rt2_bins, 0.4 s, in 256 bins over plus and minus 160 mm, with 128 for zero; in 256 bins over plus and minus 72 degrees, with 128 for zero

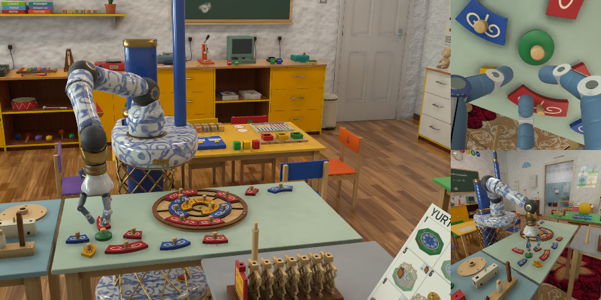R 573 -178 823, -2 1 -100, -1 100 1, 32, tips 0 -24 147, 21 12 147, -21 12 146. Base. Camera 1974 -112 1480, -93 21 -31, 21 98 1

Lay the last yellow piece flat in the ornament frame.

0 169 104 113 128 127 162 198 128 128 128 128 128 128 128 128 128 128 128 128
